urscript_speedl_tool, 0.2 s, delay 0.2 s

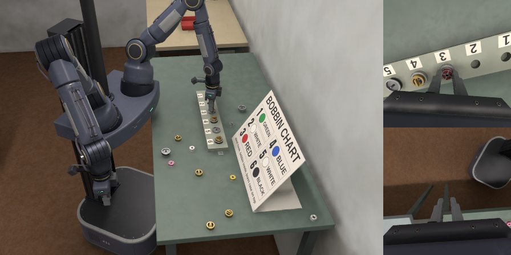R -281 992 797, 0 100 0, -11 0 99, 15. L 100 1099 1456, 0 100 1, 23 -1 97, 23. Base. Camera 1155, 0 65 76, 100 0 0

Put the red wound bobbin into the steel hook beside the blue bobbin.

speedl(in_tool([0.000, 0.000, 0.000, 0.00, 0.00, 0.00]), a=5) # right
rq_move(221) # right
speedl(in_tool([0.000, 0.000, 0.000, 0.00, 0.00, 0.00]), a=5) # left
rq_move(252) # left
set_base([0.000, 0.000, 0.00])
